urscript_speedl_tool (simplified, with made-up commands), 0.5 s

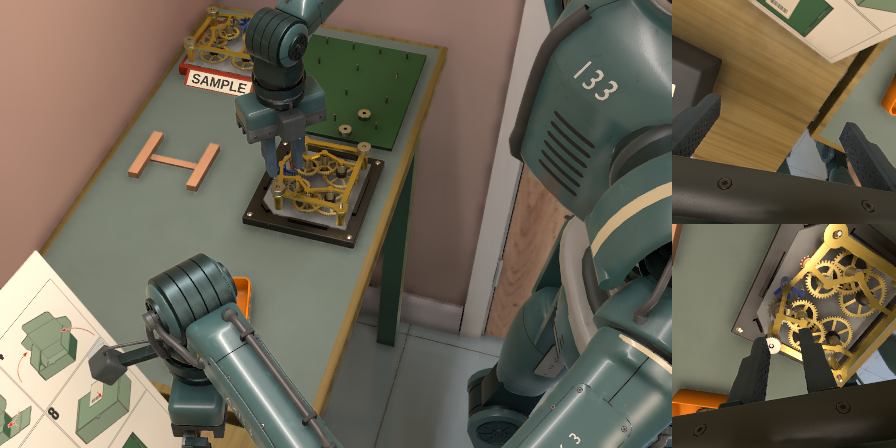R -59 851 903, 2 100 0, 90 -2 43, 28. L -113 803 464, 0 100 0, 3 0 100, 110. Base. Camera 940, 1 73 68, 100 -1 0

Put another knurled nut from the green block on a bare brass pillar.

right: speedl(in_tool([0.110, 0.180, 0.010, 0.01, -0.02, -1.79]), a=5)
right: rq_move(191)
left: speedl(in_tool([0.000, 0.000, 0.000, 0.00, 0.00, 0.00]), a=5)
left: rq_move(0)
set_base([0.000, 0.000, 0.000])
